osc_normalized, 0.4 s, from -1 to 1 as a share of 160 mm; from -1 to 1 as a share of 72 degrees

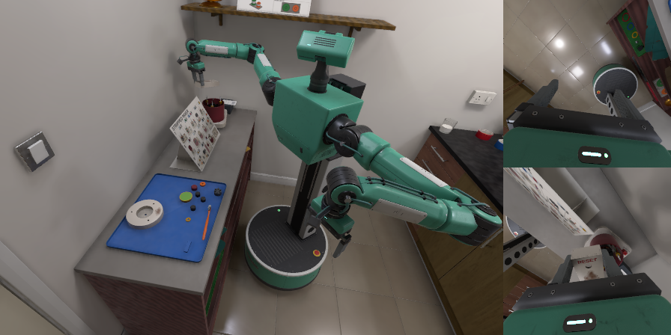R 284 -734 352, -10 5 -99, 27 -96 -8, 55. L 389 448 313, 0 0 -100, 0 -100 0, 110. Base. Camera 815 672 900, -44 -64 -63, -85 52 7

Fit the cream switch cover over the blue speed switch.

[-0.334, -0.550, -0.087, -0.011, 0.044, -0.233, 0.18, 0.000, 0.000, 0.000, 0.000, 0.000, 0.000, -1.00, 0.000, 0.000, 0.000]
